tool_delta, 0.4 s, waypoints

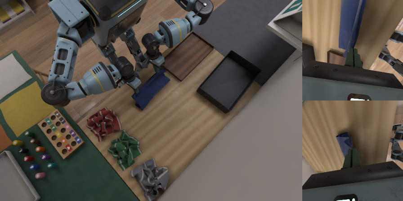R -84 913 374, 20 96 -19, -70 28 66, 2. L 34 915 505, 18 97 -18, -70 26 66, 1. Base. Camera 1004, 0 94 33, 100 0 0

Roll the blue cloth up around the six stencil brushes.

R500523543505500500498 L501522542504500500499 B500500500
